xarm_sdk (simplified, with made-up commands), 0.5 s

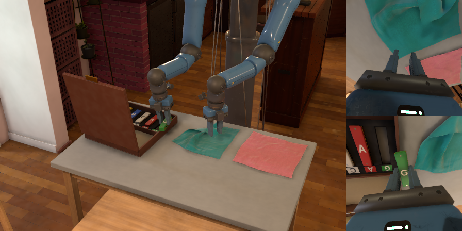R 433 -308 862, -2 14 -99, 18 98 13, 25. L 503 -77 874, 0 0 -100, -58 81 0, 32. Base. Camera 2028 47 1875, -84 -17 -52, -18 98 -2
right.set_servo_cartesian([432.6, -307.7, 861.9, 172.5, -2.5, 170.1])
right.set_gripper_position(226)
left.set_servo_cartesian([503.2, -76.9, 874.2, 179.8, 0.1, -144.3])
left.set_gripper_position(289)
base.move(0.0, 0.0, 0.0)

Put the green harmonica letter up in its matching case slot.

right.set_servo_cartesian([363.8, -340.4, 841.0, 172.2, 2.9, 160.1])
right.set_gripper_position(4)
left.set_servo_cartesian([503.1, -76.7, 874.4, 179.9, 0.2, -144.3])
